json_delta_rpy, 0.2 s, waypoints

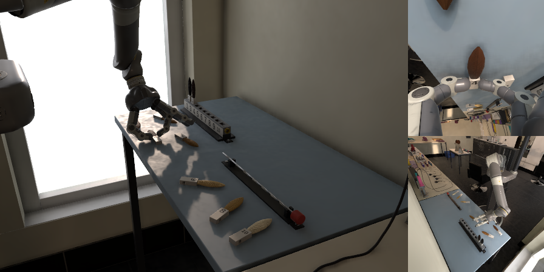R 522 276 12, 9 -54 -83, 99 -5 14, 13, tips 0 -22 158, 30 126 155, 0 14 160, -30 120 162. Camera 130 -786 500, 43 81 -40, 88 -48 -2

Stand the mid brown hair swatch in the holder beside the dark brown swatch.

{"arm": {"position": {"x": 0.0, "y": -1.2, "z": 7.8}, "rotation": {"roll": 0.1, "pitch": -0.2, "yaw": 0.0}, "grip": 0.00, "thumb": {"thumb_x": 0.0, "thumb_y": 7.3, "thumb_z": -3.6}, "index": {"index_x": 0.0, "index_y": 0.1, "index_z": -0.1}, "middle": {"middle_x": 0.0, "middle_y": -11.5, "middle_z": -5.7}, "ring": {"ring_x": 0.0, "ring_y": 3.4, "ring_z": -2.9}}}
